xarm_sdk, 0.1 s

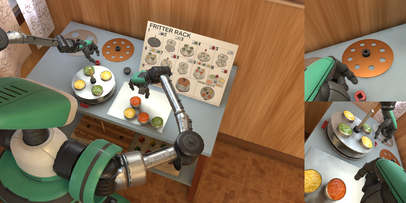R 522 -90 92, 0 -1 -100, 17 98 -1, 42, tips 15 7 125, 15 85 126, 6 44 74, -10 40 66, -21 39 59. L 646 225 53, 7 -40 -91, -99 -15 -1, 20, tips 15 -22 124, 15 -71 125, 6 -44 74, -10 -40 66, -21 -39 60. Base. Camera -187 -507 1213, 51 25 -83, 43 -90 -1
right.set_servo_cartesian([521.8, -89.9, 91.5, -179.7, 0.1, 170.0])
right.set_gripper_position(375)
right.move_thumb(14.8, 7.3, 124.6)
right.move_index(15.2, 85.4, 125.7)
right.move_middle(6.4, 43.8, 74.0)
right.move_ring(-9.5, 40.2, 66.2)
right.move_little(-20.9, 38.7, 59.2)
left.set_servo_cartesian([645.7, 225.4, 52.8, -179.5, -24.1, -81.6])
left.set_gripper_position(175)
left.move_thumb(15.0, -22.4, 124.5)
left.move_index(15.3, -70.8, 125.1)
left.move_middle(6.3, -43.5, 74.3)
left.move_ring(-10.0, -40.3, 66.1)
left.move_little(-21.1, -39.0, 59.6)
base.move(0.0, 0.0, 0.0)

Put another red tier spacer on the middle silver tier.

right.set_servo_cartesian([522.2, -89.7, 91.7, -179.6, 0.0, 170.0])
right.set_gripper_position(370)
right.move_thumb(14.8, 7.4, 124.6)
right.move_index(15.3, 85.3, 125.8)
right.move_middle(6.5, 43.6, 73.5)
right.move_ring(-9.6, 40.2, 65.9)
right.move_little(-20.7, 38.6, 59.1)
left.set_servo_cartesian([645.8, 225.4, 48.7, -179.5, -24.0, -81.6])
left.set_gripper_position(171)
left.move_thumb(15.1, -22.5, 125.0)
left.move_index(15.1, -70.9, 125.1)
left.move_middle(6.4, -43.6, 74.7)
left.move_ring(-9.8, -40.3, 66.6)
left.move_little(-20.7, -39.0, 59.6)
